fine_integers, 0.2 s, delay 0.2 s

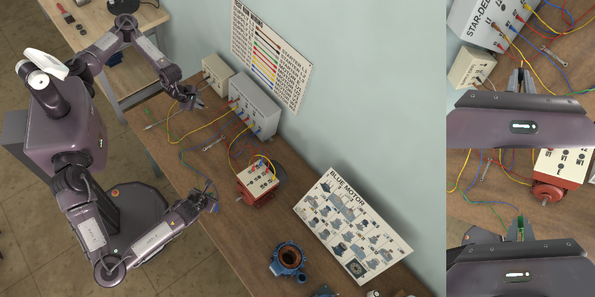R 514 -221 202, 35 45 -82, 78 -62 -1, 11. L 534 232 220, 51 14 -85, -40 -83 -39, 11. Base. Camera 486 -733 1520, 8 48 -87, 99 -16 0
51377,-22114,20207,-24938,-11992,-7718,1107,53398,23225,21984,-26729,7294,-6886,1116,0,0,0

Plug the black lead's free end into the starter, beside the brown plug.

50986,-21240,20580,-25017,-12075,-7725,46,52987,24121,21985,-26791,7268,-6996,46,368,-1015,-287
